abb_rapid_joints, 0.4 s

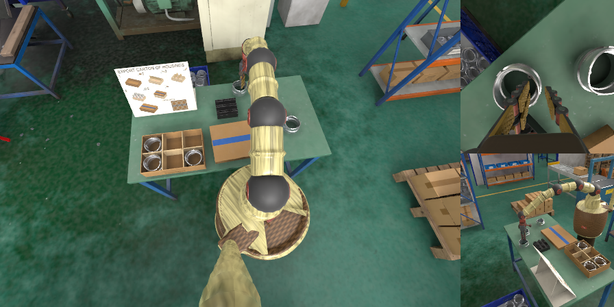R joints 38 68 14 42 0 56 28, 664 -494 78, -1 1 -100, -91 -41 1, 31. Torso joints 404. Base. Camera 28 147 1021, 30 -24 -92, -62 -78 0
MoveAbsJ [38.0,67.9,13.9,42.5,0.2,56.1,27.6], vmax, fine, tool0;
g_MoveTo 31.1;
Set_torso [403.7];
Set_base [0.0,0.0,0.0];

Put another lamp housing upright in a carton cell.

MoveAbsJ [38.1,69.4,13.9,41.6,0.2,55.2,27.6], vmax, fine, tool0;
g_MoveTo 36.4;
Set_base [0.0,-0.1,0.0];
